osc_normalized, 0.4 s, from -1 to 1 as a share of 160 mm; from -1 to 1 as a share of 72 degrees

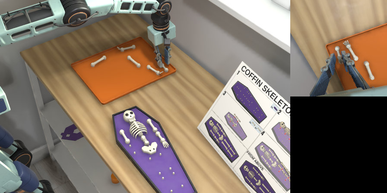R 746 -87 848, 10 -1 -99, -99 11 -10, 23. Base. Camera -65 -1081 1930, 41 57 -71, 81 -58 1

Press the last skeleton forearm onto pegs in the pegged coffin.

[0.003, -0.025, -0.033, 0.000, 0.000, 0.000, 0.67, 0.000, 0.000, 0.000]
